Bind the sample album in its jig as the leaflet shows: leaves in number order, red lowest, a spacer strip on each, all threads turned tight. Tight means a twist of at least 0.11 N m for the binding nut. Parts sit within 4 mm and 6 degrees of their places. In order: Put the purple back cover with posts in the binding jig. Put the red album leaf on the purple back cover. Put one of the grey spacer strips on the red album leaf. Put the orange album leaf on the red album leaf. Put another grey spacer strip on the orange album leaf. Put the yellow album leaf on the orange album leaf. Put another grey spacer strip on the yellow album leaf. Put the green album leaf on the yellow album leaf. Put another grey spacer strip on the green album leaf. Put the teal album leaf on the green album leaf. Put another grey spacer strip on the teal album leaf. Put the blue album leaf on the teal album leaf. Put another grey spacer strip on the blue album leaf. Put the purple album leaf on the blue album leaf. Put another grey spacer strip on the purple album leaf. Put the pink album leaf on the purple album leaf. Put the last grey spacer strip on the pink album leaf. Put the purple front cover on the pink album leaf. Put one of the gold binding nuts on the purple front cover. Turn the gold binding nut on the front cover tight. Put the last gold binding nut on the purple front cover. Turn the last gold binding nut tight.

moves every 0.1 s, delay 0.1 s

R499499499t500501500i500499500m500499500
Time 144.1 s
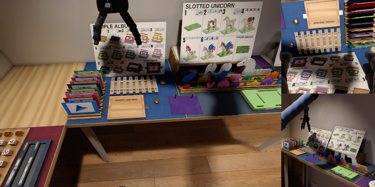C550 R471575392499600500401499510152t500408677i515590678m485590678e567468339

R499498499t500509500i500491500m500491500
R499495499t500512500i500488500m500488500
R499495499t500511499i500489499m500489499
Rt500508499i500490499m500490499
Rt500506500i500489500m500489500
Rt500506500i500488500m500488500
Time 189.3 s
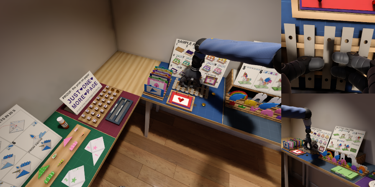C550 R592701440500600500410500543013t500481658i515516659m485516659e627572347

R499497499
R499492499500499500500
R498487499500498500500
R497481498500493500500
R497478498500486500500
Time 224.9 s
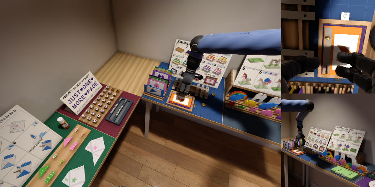C550 R575686418501600500457500410030t500473659i515525660m485526660e635552342

hold
R499498498
R499498498
hold
hold
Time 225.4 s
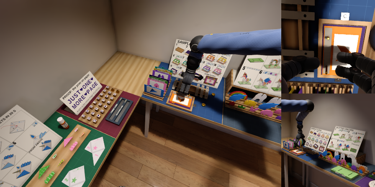C550 R575686418501600499457500410030t500473659i515525660m485526660e635552342

Rm500500501
Rt500493507i500508507m500508507
Rt500474518i500528518m500527518
Rt500456519i500550518m500549518
Rt500450510i500554509m500553509
Rm500536500
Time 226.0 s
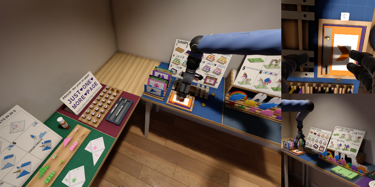C550 R575686418501600499457500410122t500429680i515574681m485573681e635552342

Rt500480497i500517497m500517497
Rt500491498
hold
R499498499500501500500t500504499i500496500m500496500
R499493501500506502500t500512499i500487500m500487500
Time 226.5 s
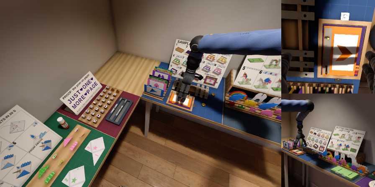C550 R575686418501600499457500410152t500410677i515589678m485589678e635552342

R499488503500512503500t500511499i500488500
R500481506499521505500t500510500i500489500m500489500
R499475510499529507500t500507500i500489500m500489500
R497473512499533507500t500506500i500488500m500488500e509501493
R495475513498534506500t500506500i500489500m500488500
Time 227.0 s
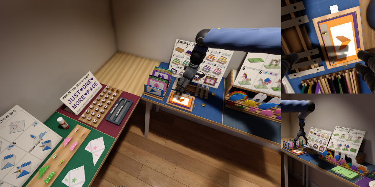C550 R574675422491600500423493437120t500426677i515569678m485568678e640553338

R493477513497533504500t500507500i500489500m500488500
R491481513497532503500t500508500i500488500m500488500
R489482514497533502500t500508500i500488500m500488500
R488484515497534502500t500509500i500488500m500488500e491504507
R487486516497534501500t500509500i500488500m500488500
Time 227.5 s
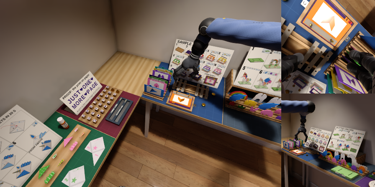C550 R570665430485599502401485497090t500438677i515551678m485550678e638554339

R486487517498534500500t500509500i500488500m500488500e484490512
R483490517498534499500t500509500i500488500m500488500e481490514
R482491518498535499500t500510500i500488500m500488500e477494516
R481495517498535499500t500511500i500488500m500488500e476496516
R481494520499536498500t500512500i500487500m500488500e474500517
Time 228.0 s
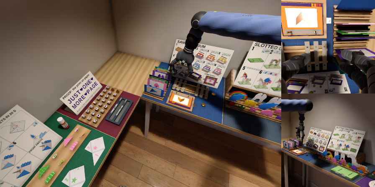C550 R561661441489599507421487559057t500453677i515533678m485532678e628550347

R479499519499536498500t500512500i500488500m500488500e468500519
R478498520500536498500t500512500i500487500m500487500e466496519
R479501519500535498500t500512500i500488500m500489500e466503518
R479501519500535498500t500513500i500494500m500494500e462498518
R479503520501535499500t500513500i500496500m500496500e460502518
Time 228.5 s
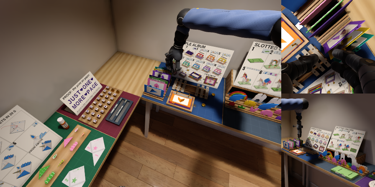C550 R551662452497600509476491597021t500472677i515516679m485515678e610548357

R478502521501535499500t500513500e458500517
R479505520501535499500t500502499i500496499m500497499e457505516
R479505519502533499500t500503498i500495498m500496498e460514514
R485503514501525500500t500503500i500500499m500501500e470514510
R490502508501516500500
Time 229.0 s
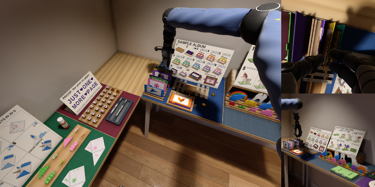C550 R541664463503600509536491593006t500483676i515511677m485511677e591551364

R495500503501508500500i500502501m500502501
hold
R500498499
hold
hold
hold
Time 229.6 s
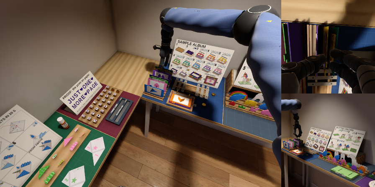C550 R540665465504599509542490590006t500485677i515513678m485514678e589552365

R506502496
R513504493
R516505491
R513506491
R508509494
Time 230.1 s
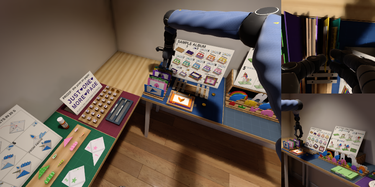C550 R547668462504599510542490590006t500485677i515513678m485514678e595553363

R501511497
R499513499
R498512499
R498507498
R498502497
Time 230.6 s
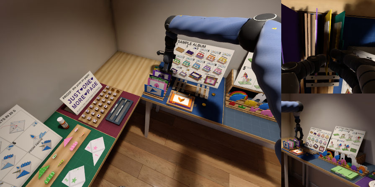C550 R547674461504600509542490590006t500485677i515513678m485514678e595557363

R498500496
R498500496
R498501497
R499503498
R499503499
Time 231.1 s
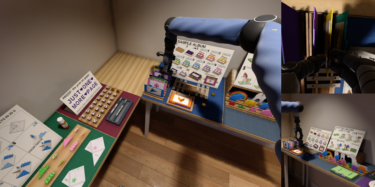C550 R547676460504599509542490590006t500485677i515513678m485514678e596558362

R499502499
hold
Rt500504500i500496500m500495500
R499499499t500505500i500495500
Rt500505500i500495500m500494500e494500502
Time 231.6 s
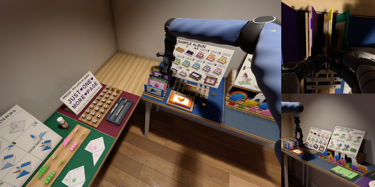C550 R547677460504599509542490590001t500487677i515511678m485511679e596559363

Rt500504498i500497498m500496498
Rt500514493i500490495m500489495
Rt500522488i500483492m500482491
Rt500525486i500481491m500481490
Ri500481491m500480490
Rt500524487
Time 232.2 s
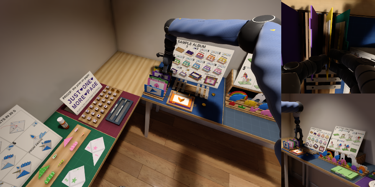C550 R547677460504599509542490590000t500489676i515510678m485509678e595558363

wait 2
R499495499
R499490499
R500480499497500501500
R500469499494500502500e486486505
R499455500492500503500e477470506
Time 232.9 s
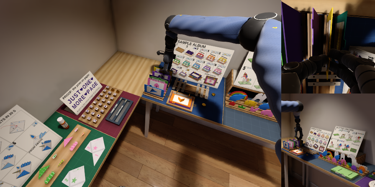C550 R547669460502600505542495590000t500489676i515510678m485509678e594554363

R499446500492499503500e475461505
R503446497496496502500e489461500
R507454492501491500500e509465493
R515464486507483498500
R520471480510475496500
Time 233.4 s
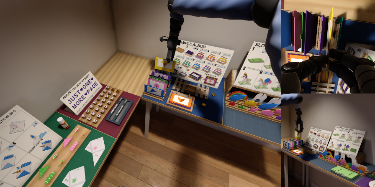C550 R551645457500600504528496596000t500489676i515510678m485509678e599532359

R522477476512470495500
R520482474513468493500
R518486473513470492500
R515488474513472491500
R515492472513471489500
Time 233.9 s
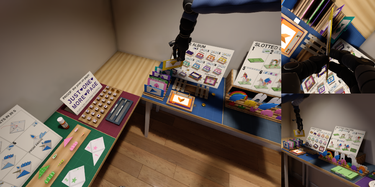C550 R561636445506595530470473591000t500489676i515509678m485509678e626519343

R514495470513471487500
R513497471513473485500
R511499471513475484500e526495477
R509502470513475482500e523500480
R508505469513475480500e528517481
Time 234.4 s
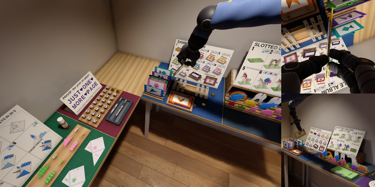C550 R568635430510582557421471555000t500489676i515509678m485509678e641515329

R507509469513476477500e528529484
R507512469513477475500e524531487
R505514470512479474500e522539490
R503515472511481473500e521543490
R500519473510483472500
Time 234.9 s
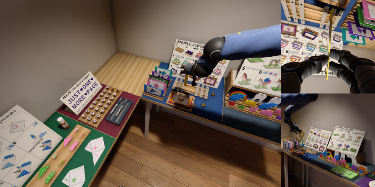C550 R572641414515561578401508513000t500489676i515509677m485509678e653532322

R498521474509485471500
R496524475508486470500
R496526477506488470500
R496523482504492473500
R494519487503494477500
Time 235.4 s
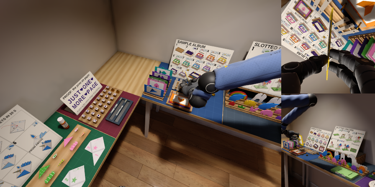C550 R572654402522541589419559493000t500489676i515509677m485509678e648543331

R495519488502495480500e488532514
R491518491501495480500
R491520492500497479500
R491522492499498479500
R491523492499498478500
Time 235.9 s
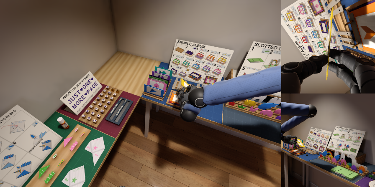C550 R569666398530531590449585488000t500489676i515509677m485509678e647569331

R489525494498497477500
R488527497496498476500
R489523498496500479500
R492518498497501484500
R495509499498500491500
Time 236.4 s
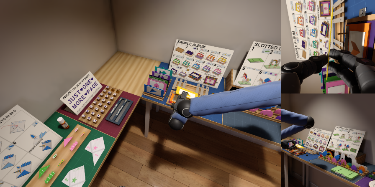C550 R565679396540524588486597480000t500489676i515509677m485509678e641593331

R498502499
hold
hold
R498499499501500499500
hold
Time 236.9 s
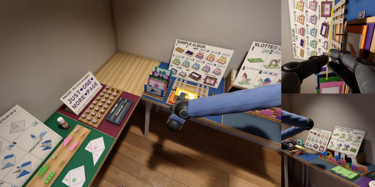C550 R564680396541523588489597479000t500489676i515509677m485509678e640594331

R498499500500500500500
R495501502499500500500
R492503504
R491504505499499499500
R492505504498499499500
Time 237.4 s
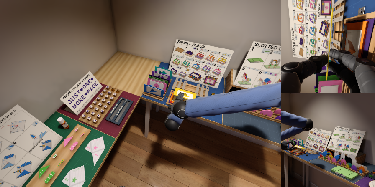C550 R562682398540524588490597478000t500489676i515509677m485509678e638596333

R492505504
R492505503499500500500
R496505501
R500505499
R500505499500499499500
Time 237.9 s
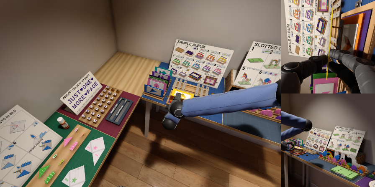C550 R560685400540526588490597476000t500489676i515509677m485509678e635598334

R499505499
R499503500
R500501501
R500500502
R499499502
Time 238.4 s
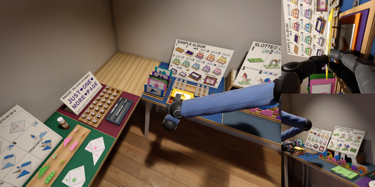C550 R560688401540525588491597476000t500489676i515509677m485509678e634597335

R498499500
R498499498
R497498497
hold
R498498499
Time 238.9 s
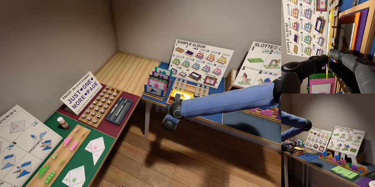C550 R560688400540526588491597476000t500489676i515509677m485509678e634598335

R498498501
R499498502
R499498502
R498499500
R497499498
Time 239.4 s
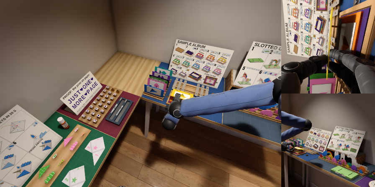C550 R559688401540526588491597476000t500489676i515509677m485509678e634598335

R497499497
R498499497
R499500498
R501502499
R501502500
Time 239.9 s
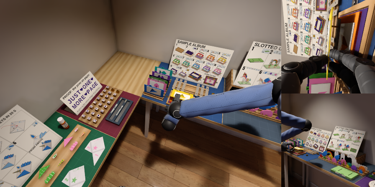C550 R560689400540526588491597476000t500489676i515509677m485509678e633599336

R500502501
hold
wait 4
R499499500
hold
hold
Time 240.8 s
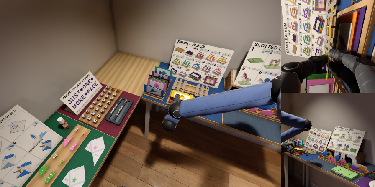C550 R560690401540526588491597476000t500489676i515509677m485509678e633598336

R499505499
R499511499t500518491i500486494m500486494e492498506
R499508500t500506497i500495498m500495498e493497506
Rt500499500i500501500m500501500e497497503
Rt500499500i500502500m500503500
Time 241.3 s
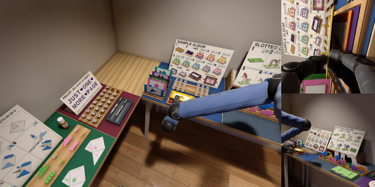C550 R560693401540525588491597476000t500487676i515510677m485509678e631598338

Rt500498500i500504500m500505500
Rt500497499i500504500m500506500
Ri500505500m500507500
Ri500506501m500507502
Ri500507501m500508502
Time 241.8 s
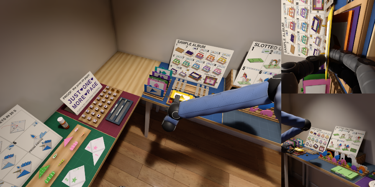C550 R560692401540526588491597476005t500484676i515511676m485510676e631598338

R499501498i500507502
R498501496i500508502m500509502
R496501492
R495501488i500508502m500509502
R493499483i500508502m500509502
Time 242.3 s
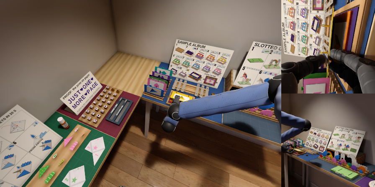C550 R559692399540526588491597475007t500483676i515513677m485513677e631600336

R491494481500501500500
R492481483498501501500i500502501m500503501
R494469487496500502500t500500501i500497500m500497500
R496466491496499502500t500499501e523494483
R497468496497499502500e520493486
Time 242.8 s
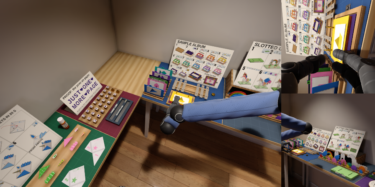C550 R555682391540532586488595470012t500483676i515517678m485518678e640604327

R498470499498500501500m500498500e517496486
R499472499498500501500e516499485
R499481499e510497491
hold
hold
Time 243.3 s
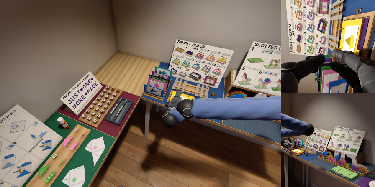C550 R555672391539536585486593466011t500483676i515517678m485516678e647605320

hold
hold
Rt500499500i500501500m500501500
Rt500489504i500511503m500511503
Rt500467508i500534507m500534507
Rt500445505i500550505m500552505
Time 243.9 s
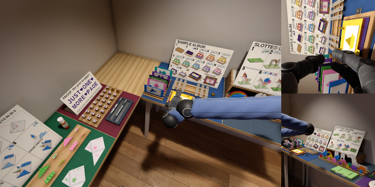C550 R555672391539536585486593467025t500476679i515523680m485523680e647605321

Rt500443497i500560496m500552498
Rt500459493i500543493m500541493
Rt500479493m500525493
Rt500491496
hold
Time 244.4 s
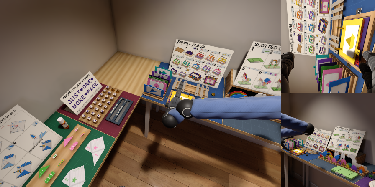C550 R555672391539536585486593467152t500410678i515589679m485588679e647605320

Rt500503500i500496500m500497500
R503497501500500504500t500512500i500488500m500488500
R508496504500500509500t500512500m500488500
R515494509499500516500t500510499i500491499m500490499
R521493513499501522500t500507499i500490499m500490499
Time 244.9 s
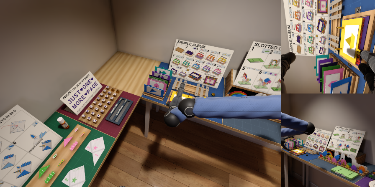C550 R558671392535539585477592467135t500420677i515578679m485578678e652597318

R530494517496504527500t500506500i500490500m500489500
R536495522493507530500t500506500i500489500m500488500e538449471
R537498522491509528500t500507500i500488500m500487500e532470467
R534500521489510524500t500507500i500489500m500488500e522486473
R533504522487513521500t500508500i500489500m500488500
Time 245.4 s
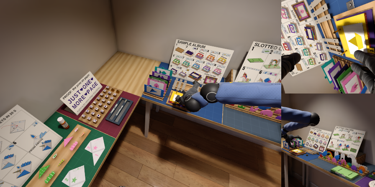C550 R575670403520560578432565467107t500431677i515562678m485560678e666578307

R534506525486516519500t500508500i500488500m500488499
R535510527484519517500t500509500i500488498m500488494
R533512527482521516500t500509500i500488492m500488488
R529514526481522515500t500510500i500488486m500487484e486495522
R525515525482523513500t500509500i500488485m500489488
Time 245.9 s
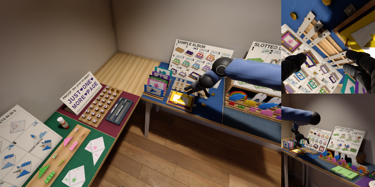C550 R594677416516585551406528482074t500444677i515542673m485539669e664575310

R523515525482524512500t500512492i500489490m500489494
R520518524481526512500t500512487i500490495m500490498
R516518523481526512500t500512484i500491499m500495500e464498541
R511518521483525511500t500511489i500495500m500496500e464495538
R508513518487521508500t500509495i500497500e466497533
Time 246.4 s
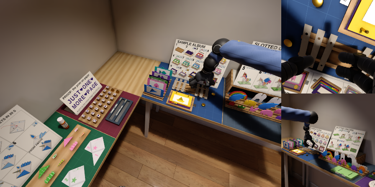C550 R606688429507599512403504524040t500464662i515526660m485525660e648575328

R504509510491515505500t500507499e473494526
R502503506495509503500t500505500e481493518
Rt500505500
Rt500504499i500498499m500499499
Rt500502500i500499500m500500501
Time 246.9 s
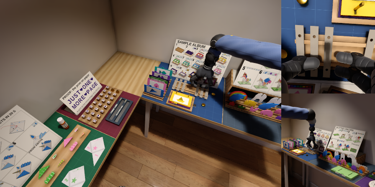C550 R608692433500600499410500543028t500474659i515524660m485524660e642573335

Rm500500501
R499502500
R499508500e494499505
R499512499m500500499e492497508
R498513499
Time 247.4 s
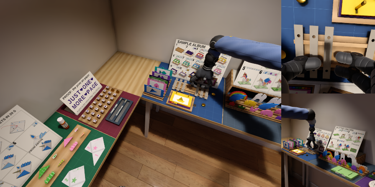C550 R608695433500600500409500542026t500475659i515523660m485524661e640571337

R498513499
R498512499
R499509499
R499504499
R499501499
